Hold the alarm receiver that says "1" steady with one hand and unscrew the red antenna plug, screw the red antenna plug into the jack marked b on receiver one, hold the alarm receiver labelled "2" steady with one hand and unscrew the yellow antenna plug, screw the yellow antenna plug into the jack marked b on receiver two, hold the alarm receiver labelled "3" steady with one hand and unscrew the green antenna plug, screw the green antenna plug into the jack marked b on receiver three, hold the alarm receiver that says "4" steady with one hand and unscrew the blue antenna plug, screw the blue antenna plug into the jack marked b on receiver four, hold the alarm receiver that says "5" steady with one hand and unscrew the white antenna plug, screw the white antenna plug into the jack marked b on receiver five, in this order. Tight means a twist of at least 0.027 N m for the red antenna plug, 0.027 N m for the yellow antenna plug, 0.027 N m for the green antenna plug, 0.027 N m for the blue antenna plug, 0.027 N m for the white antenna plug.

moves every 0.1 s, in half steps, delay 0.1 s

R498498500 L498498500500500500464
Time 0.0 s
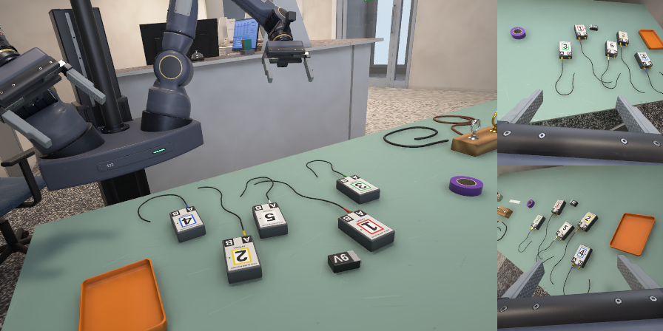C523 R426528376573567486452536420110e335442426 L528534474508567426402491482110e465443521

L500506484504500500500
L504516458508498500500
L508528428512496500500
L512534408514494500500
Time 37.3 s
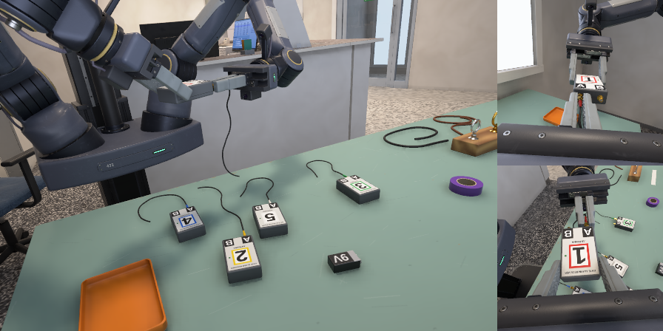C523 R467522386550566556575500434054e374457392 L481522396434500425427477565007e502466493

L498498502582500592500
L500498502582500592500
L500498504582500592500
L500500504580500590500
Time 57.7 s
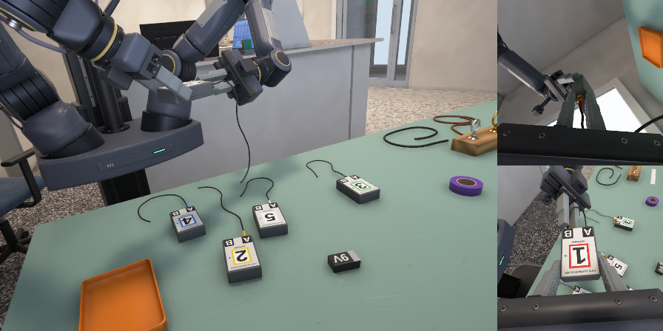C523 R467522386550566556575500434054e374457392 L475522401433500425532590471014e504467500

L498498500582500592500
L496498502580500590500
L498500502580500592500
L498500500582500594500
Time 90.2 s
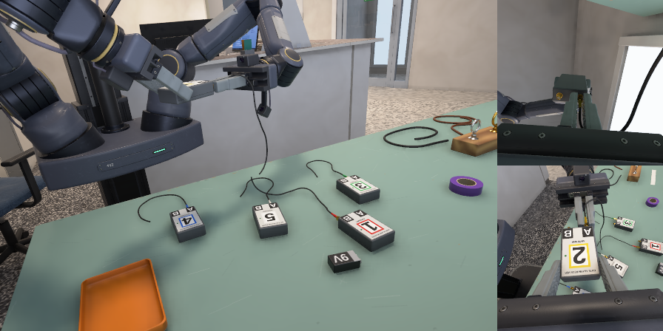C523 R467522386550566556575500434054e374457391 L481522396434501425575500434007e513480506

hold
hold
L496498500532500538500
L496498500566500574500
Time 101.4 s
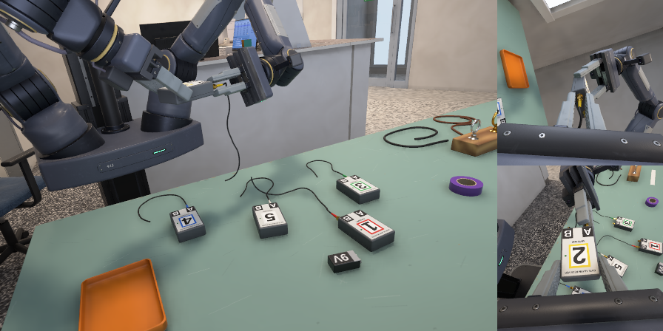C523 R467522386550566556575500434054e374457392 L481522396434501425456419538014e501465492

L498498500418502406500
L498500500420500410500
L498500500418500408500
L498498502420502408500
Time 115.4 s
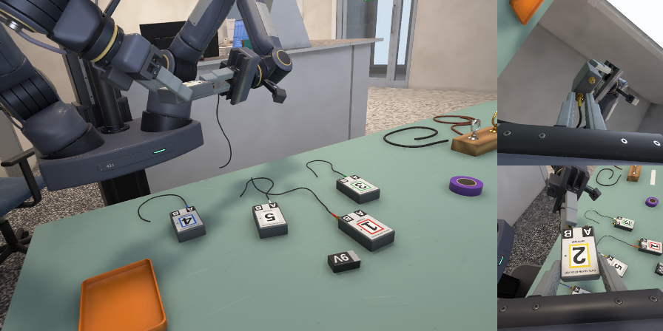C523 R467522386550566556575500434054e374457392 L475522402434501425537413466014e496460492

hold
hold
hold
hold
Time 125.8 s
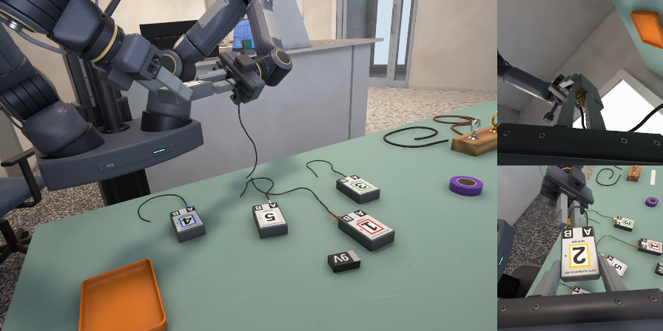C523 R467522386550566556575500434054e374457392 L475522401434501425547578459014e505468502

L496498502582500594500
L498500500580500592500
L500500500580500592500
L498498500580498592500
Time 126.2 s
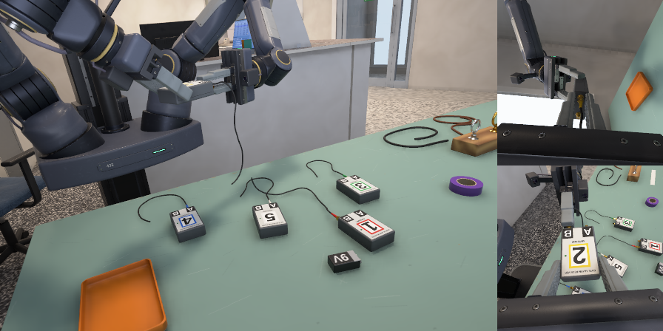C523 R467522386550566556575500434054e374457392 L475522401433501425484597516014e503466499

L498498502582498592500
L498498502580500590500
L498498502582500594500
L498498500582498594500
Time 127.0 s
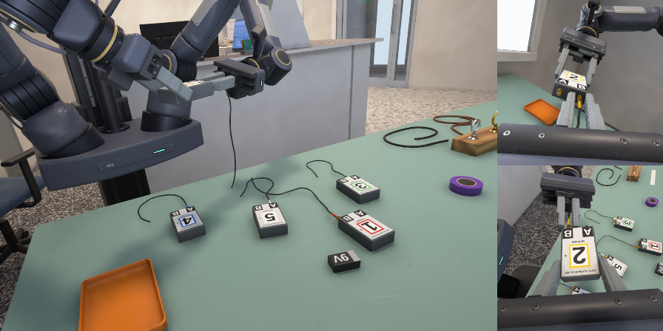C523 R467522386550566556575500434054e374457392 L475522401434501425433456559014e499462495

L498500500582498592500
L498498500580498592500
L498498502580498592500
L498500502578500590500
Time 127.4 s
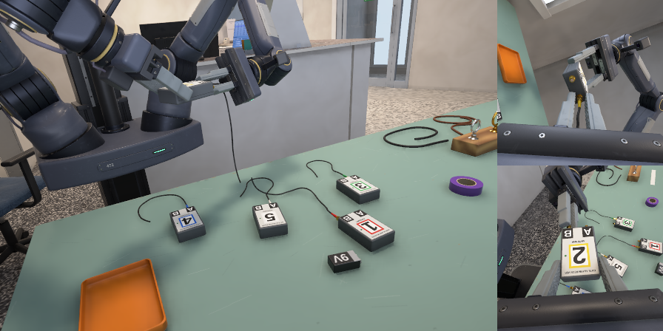C523 R467522386550566556575500434054e374457392 L475522401434501425483402514014e497461493

L498498502572500582500
L498498500556500564486
L498498500534500538500
hold
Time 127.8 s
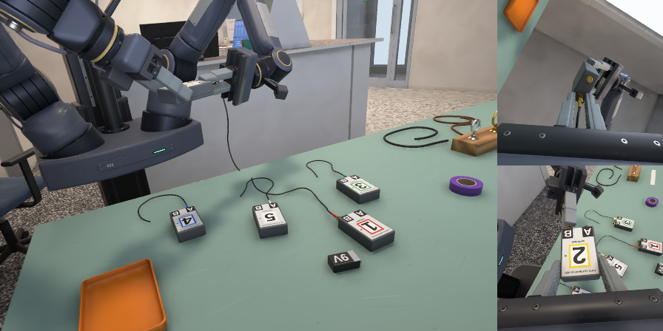C523 R467522386550566556575500434054e374457392 L475522401433500425535412468014e497461492

hold
L498498502
hold
hold
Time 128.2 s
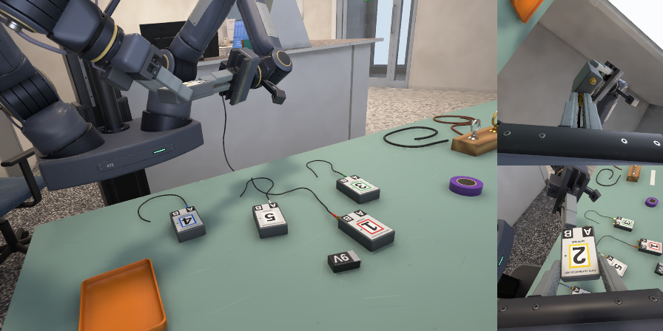C523 R467522386550566556575500434054e374457392 L475522401433501425537414466007e497461492

hold
L498498502470500466500
L498498502440500432500
L498498502430500420500
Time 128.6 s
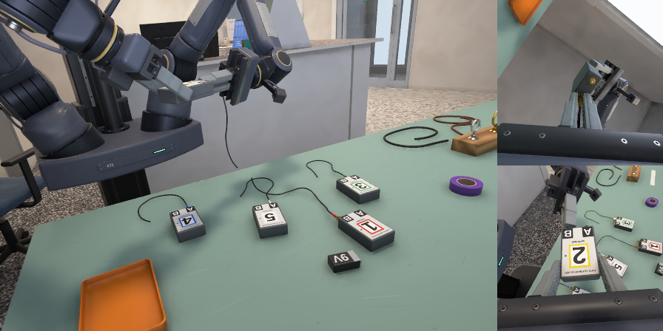C523 R467522386550566556575500434054e374457392 L475522401433501425522405480007e497461492

L498498502428500418500
L498498500428500418500
L498498500426502416500
L498498502426502416500
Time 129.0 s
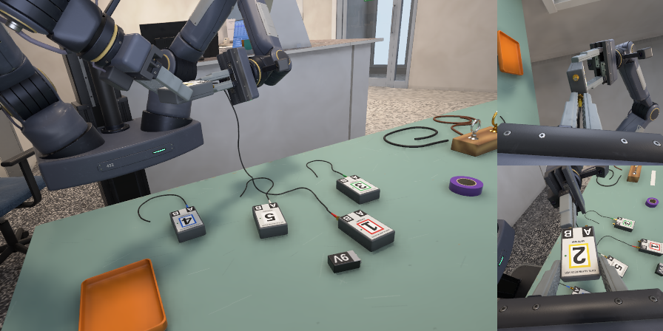C523 R467522386550566556575500434054e374457391 L475522401434501425464412531007e498462494

L498498502428502418500
L498498502426502418500
L498498502426502418500
L498498502426502418500
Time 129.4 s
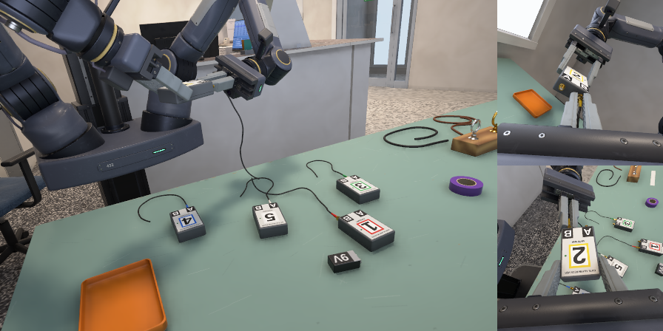C523 R467522386550566556575500434054e374457391 L475522401434501425428474564007e499463496

L498498502428502418500
L498498502428502418500
L498498502426502418500
L498498502428502418500
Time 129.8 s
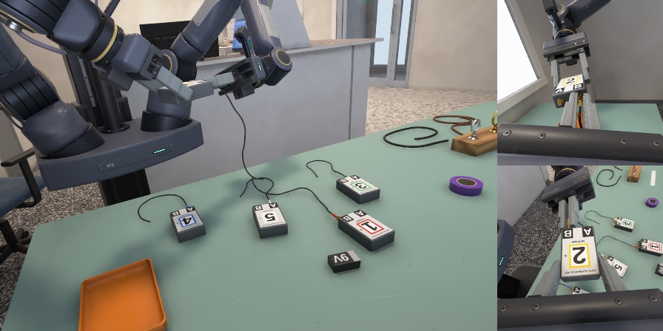C523 R467522386550566557575500434054e374457391 L475522401434501425436551558007e501464498

L498498502428500420500
L498498502442500434500
L498498502458502452500
L498498502468502464500
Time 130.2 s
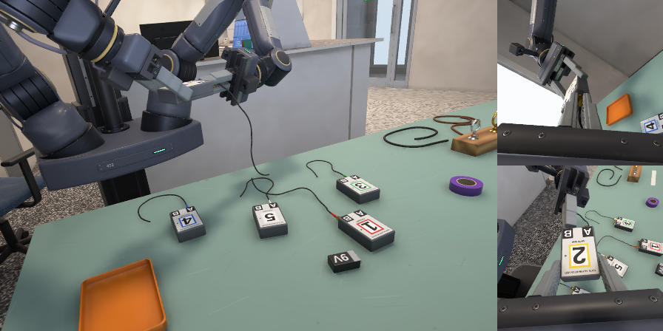C523 R467522386550566556575500434054e374457391 L475522401434501425476594523007e502465499

L498498502476500472500
L498498502486500484500
hold
hold
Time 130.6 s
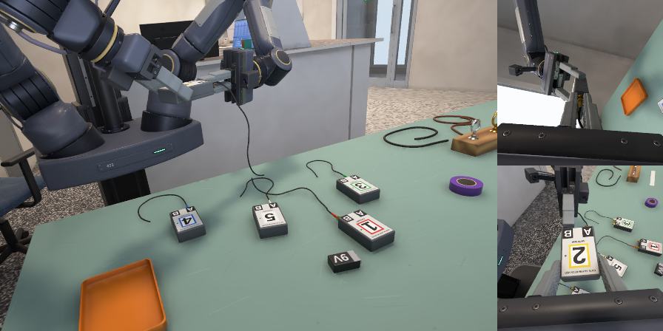C523 R467522386550566556575500434054e374457392 L475522401433501425491599509008e503466500

L498498502500500500514
hold
hold
hold
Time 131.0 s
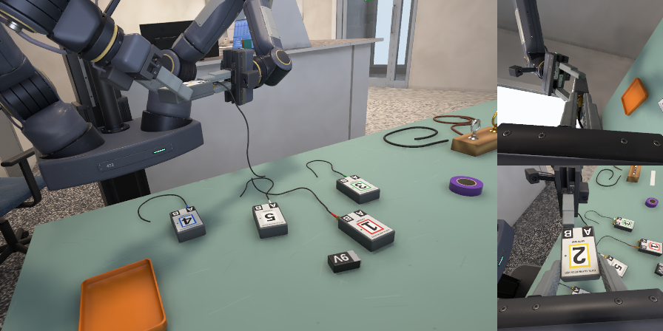C523 R467522386550566556575500434054e374457391 L475522401433501425491599509016e503466500

hold
L500498504516498518500
L506498508542496546540
L506498510562494566540
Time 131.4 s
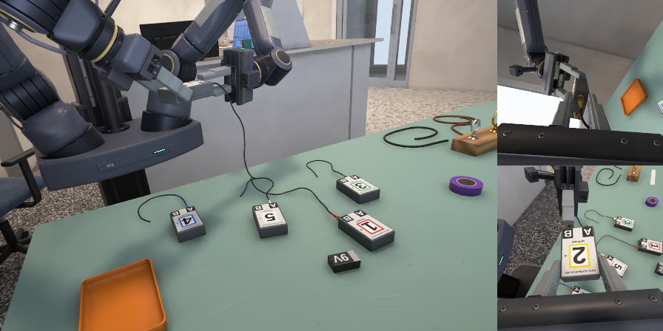C523 R467522386550566556575500434054e374457392 L475522402434501425482597517029e502465500

L504498508568492570538
L500500504570490568500
L498500502574490566500
L500498498580490562500
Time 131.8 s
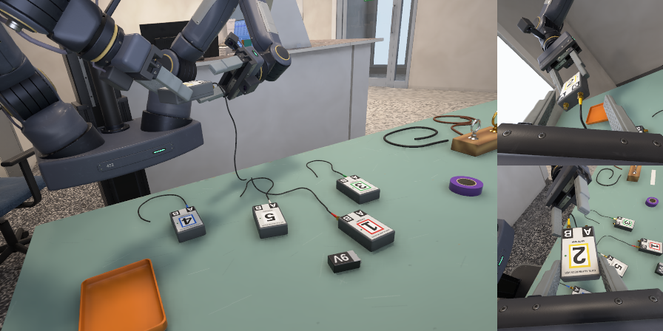C523 R467522386550566556575500434054e374457392 L477522403437507423439557555074e497460500

L506498494584492558500
L510498492570494538500
L512500490546496506500
L504498486532498484500
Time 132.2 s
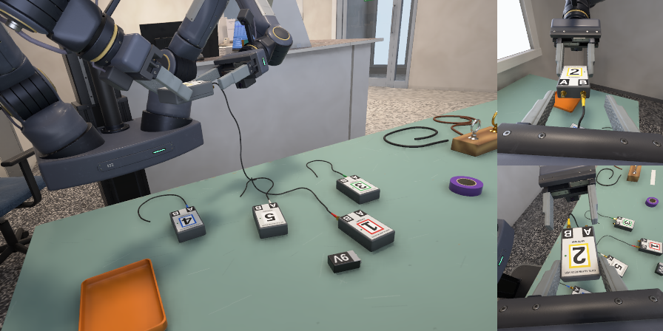C523 R467522386550566556575500434054e374457392 L478522401436527428426501567074e490454498

L492498482528500476500
L482498478528500474500
L474500472526500476500
L470498468522498480500
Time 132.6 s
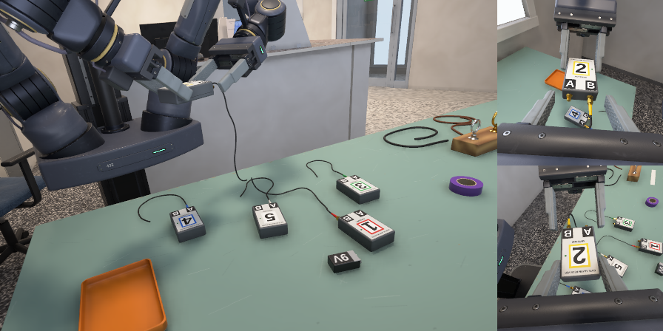C523 R467522386550566556575500434054e374457392 L476522397442552437426499567074e483450495

L470498468516498484500
L476498476512500488500
L482500484508500492460
L490498492502500496460
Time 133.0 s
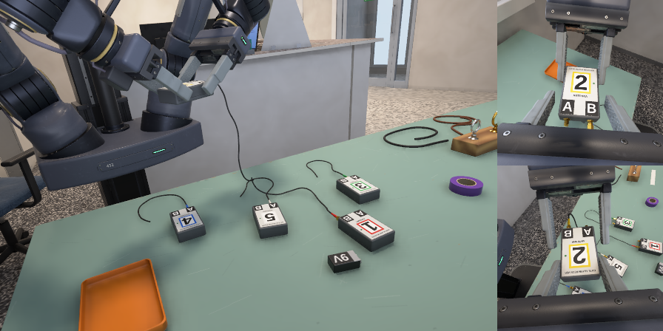C523 R467522386550566556575500434054e374457392 L471522391449564443425500566074e480449491

L494498498500500500460
L498498502500500500460
L498500502500500500460
L498500502500500500490
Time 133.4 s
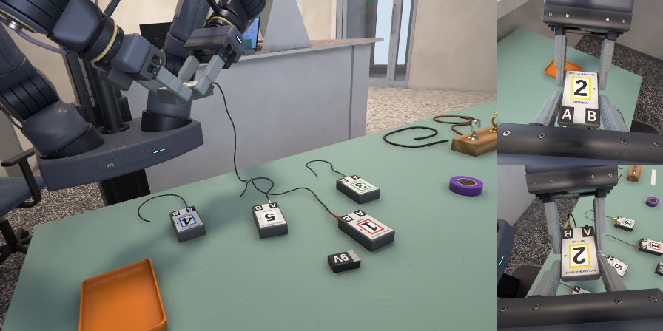C523 R467522386550566556575500434054e374457392 L470522390450565443425500566054e480448491

L498498502500500500490
L498498502500500500490
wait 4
R500498502500502500520
hold
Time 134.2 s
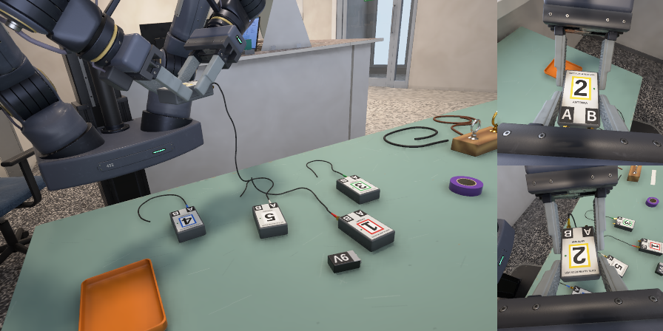C523 R467522386550566556575500434054e374457392 L470522390450565443425500566054e480448491

hold
R498498500500500498500
hold
hold
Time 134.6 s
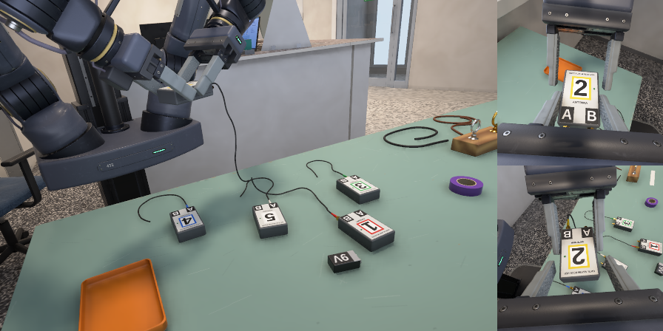C523 R467522386550566556575500434074e374457391 L470522390450565443425500566054e480448491

R496494500
R486480488
R476468474
R472466472
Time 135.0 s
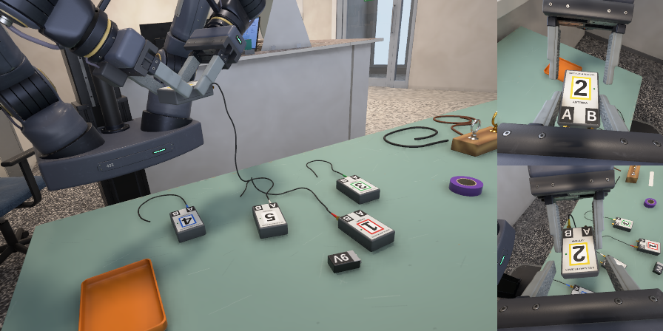C523 R464519383550566556575499433074e372456392 L470522390450565443425500566054e480448491

R474470476 L500502500500496500500
R484482488 L510518492504484498500
L520538482506468496500
R500498502 L530556472508452494500
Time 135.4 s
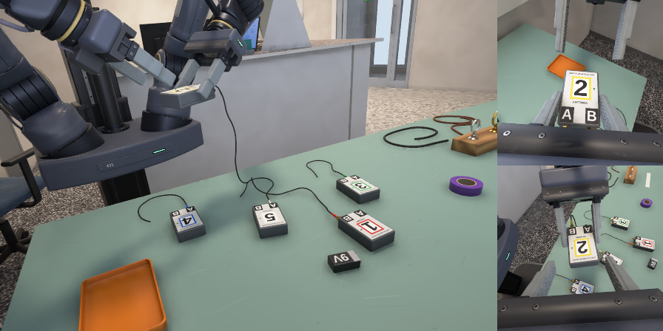C523 R461515380550566556575500433074e370456392 L473526388457567439418500557054e479448490

L538570466508442496500
L542584458506438496500
L544596448504438498500
L538600438502446498500
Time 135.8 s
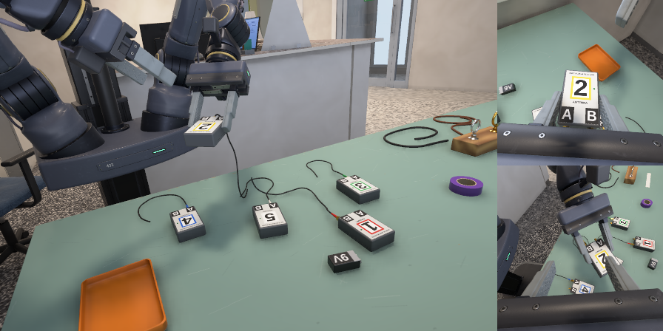C523 R461515380550566556575500434074e371456392 L481543378487571431402499518054e479451479

L532602432500456498500
L522596430498468498500
L518586434496478500500
L514582440492482500500e546590436
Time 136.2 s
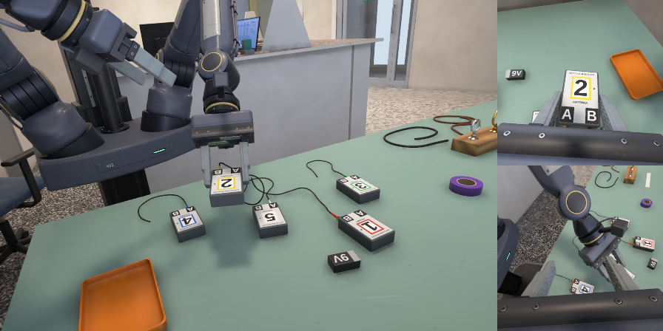C523 R461515380550566556575500434074e370456392 L487564364505571430400500493054e485466460

L512574448490486498500e550594452
L506566462490490498500
L506562474490494500500
L504552484492496500500
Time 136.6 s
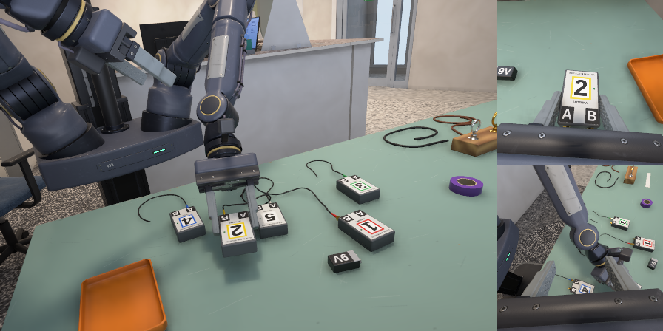C523 R461515380550566556575500434074e370456392 L488579355511566426401500485054e495484452

L502542490
L498530496
L500520498
L500510500
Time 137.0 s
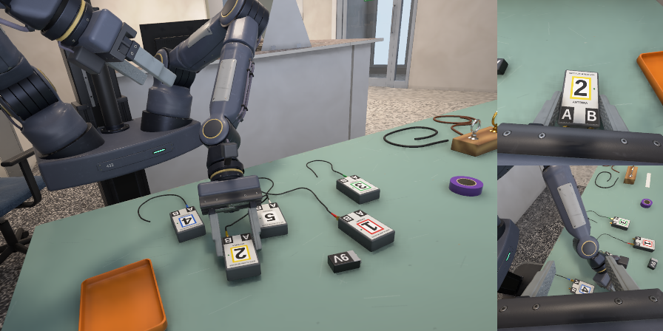C523 R461515380550566556575500434074e370456392 L489586353512565425401500484054e499493451

hold
hold
L498500502500498500520
hold
hold
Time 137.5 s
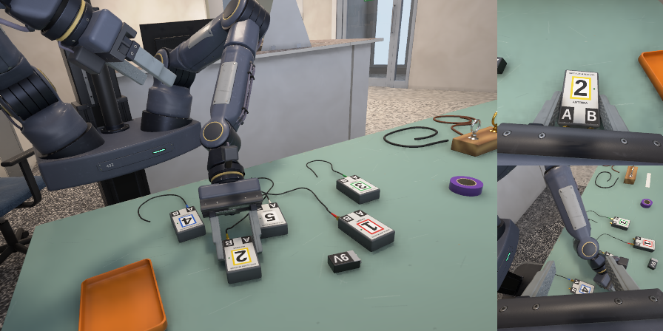C523 R461515380550566556575500434074e370456392 L489587353513565425401500483054e499493450

hold
hold
hold
hold
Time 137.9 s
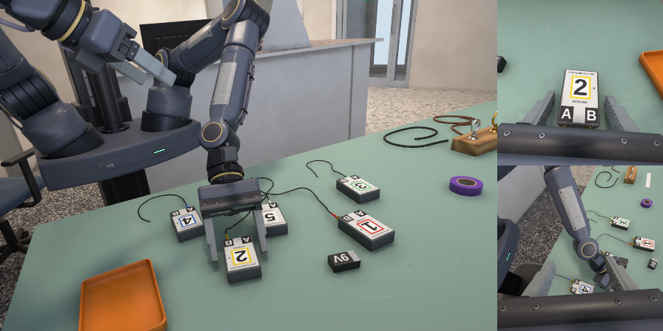C523 R461515380550566556575500434074e370456392 L489587353513565425401500483074e499493450

hold
L500498502
hold
L502498502
hold
hold
L500498502
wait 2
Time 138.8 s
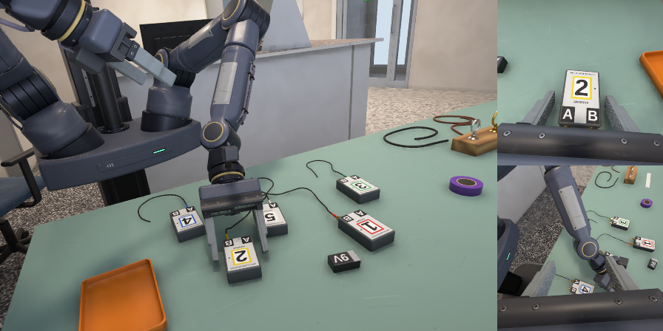C523 R461515380550566556575500434074e370456392 L489587353513565425401500483074e499493450

L498480508
L496454518
L504428532502500500500
L518416548506498502500
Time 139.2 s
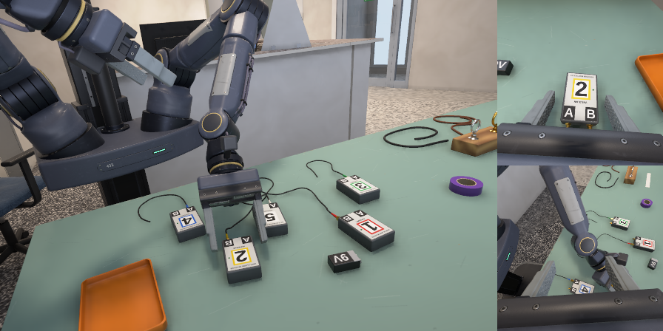C523 R461515380550566556575500434074e370456392 L489578357513565425401500483074e497485454

L542426564508496502500
L568448576510494502500
L590474584508492502500
L600488586506492502500
